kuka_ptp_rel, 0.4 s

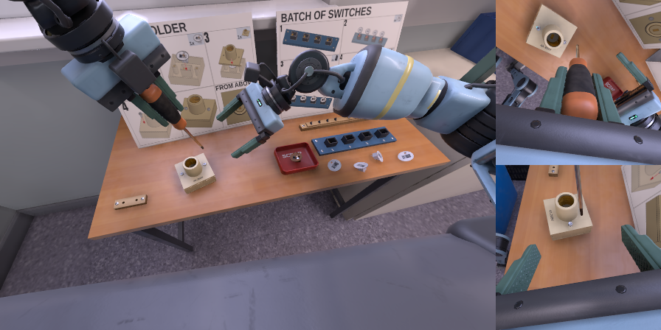R joints 117 36 -84 101 -64 50 -58, 514 0 119, -8 78 -62, 94 26 20, 101. L joints 153 39 -97 112 -71 76 114, 489 104 220, 16 -24 -96, 64 -72 28, 29. Torso joints 269. Camera 224 -9 425, 54 -7 -84, -12 -99 0

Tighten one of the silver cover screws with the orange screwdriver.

R: PTP_REL {A1 -5.37, A2 -7.91, A3 0.74, A4 -13.07, A5 8.91, A6 9.53, A7 -8.72}
R: GRIP(107.6)
L: PTP_REL {A1 0.29, A2 -2.65, A3 1.83, A4 -4.06, A5 5.13, A6 15.12, A7 18.35}
L: GRIP(1.2)
